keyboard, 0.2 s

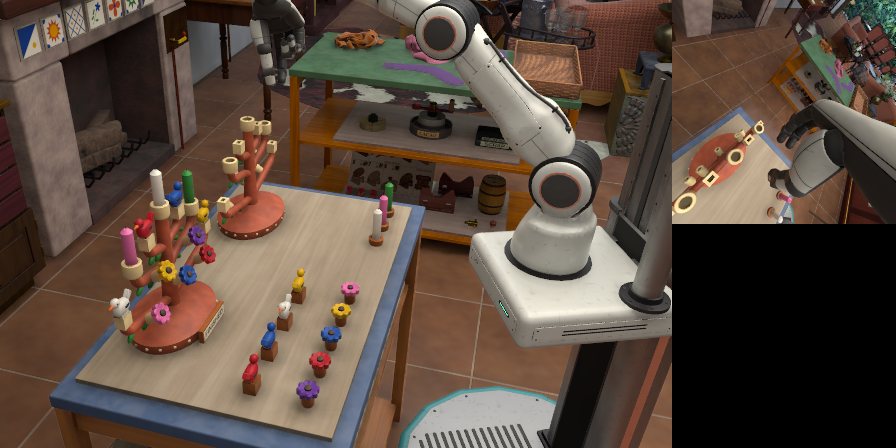R -130 508 1473, 11 97 -22, 8 21 97, 52, tips 21 30 176, 33 103 178, 9 103 178, -14 57 94, -30 56 85. Base. Camera 879, 1 52 85, 100 -3 0

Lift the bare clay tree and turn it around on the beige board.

> a28 f18 s15 i7 e10 j2 x1
